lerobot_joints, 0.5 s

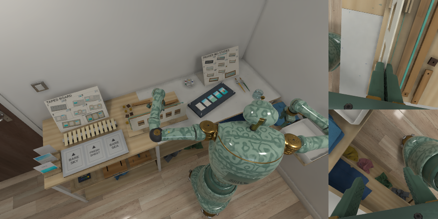R joints 95 79 -77 133 139 -121 9, 345 -326 215, 0 0 -100, -100 4 0, 64. L joints 91 114 -75 109 137 -121 -21, 253 591 229, 0 1 -100, 85 52 0, 2. Torso joints 317. Base. Camera -518 384 1382, 56 12 -82, 20 -98 -1
{"right_j1.pos": 95.3, "right_j2.pos": 79.1, "right_j3.pos": -76.7, "right_j4.pos": 133.3, "right_j5.pos": 138.8, "right_j6.pos": -121.3, "right_j7.pos": 8.8, "right_grip.pos": 58, "left_j1.pos": 91.2, "left_j2.pos": 113.6, "left_j3.pos": -74.8, "left_j4.pos": 108.6, "left_j5.pos": 136.6, "left_j6.pos": -121.2, "left_j7.pos": -21.3, "left_grip.pos": 2, "t1.pos": 317.0, "forward.pos": 0.0, "left.pos": 0.0, "turn_left.pos": 0.0}

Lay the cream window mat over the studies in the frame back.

{"right_j1.pos": 94.9, "right_j2.pos": 79.1, "right_j3.pos": -76.8, "right_j4.pos": 133.2, "right_j5.pos": 138.3, "right_j6.pos": -120.9, "right_j7.pos": 8.5, "right_grip.pos": 58, "left_j1.pos": 83.3, "left_j2.pos": 101.6, "left_j3.pos": -57.3, "left_j4.pos": 117.7, "left_j5.pos": 150.3, "left_j6.pos": -133.1, "left_j7.pos": 8.7, "left_grip.pos": 0, "t1.pos": 318.6, "forward.pos": -0.1, "left.pos": -0.2, "turn_left.pos": 0.0}
